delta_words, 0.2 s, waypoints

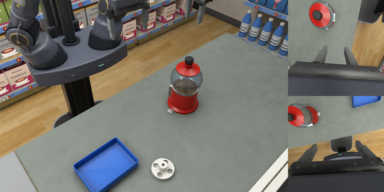R -49 417 739, 0 100 0, -84 0 -54, 110. L 187 446 887, 0 100 0, -63 0 78, 48. Base. Camera 1590, 0 70 72, 100 0 0

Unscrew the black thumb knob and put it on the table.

R right 0 tipaway 0 L left 5 down 21 near 33 cw 27 B500500500
